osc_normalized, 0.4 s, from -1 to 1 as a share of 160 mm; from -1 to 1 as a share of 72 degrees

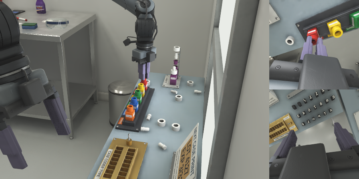R 379 -274 271, 34 0 -94, 0 -100 0, 94. L 218 428 86, 0 0 -100, -29 -96 0, 13. Base. Camera 713 -544 586, -43 78 -46, 87 49 1

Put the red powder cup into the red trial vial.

[0.000, 0.000, 0.000, 0.000, 0.000, 0.000, -1.00, 0.040, -0.063, 0.063, -0.001, -0.001, 0.017, 0.49, 0.000, 0.000, 0.000]
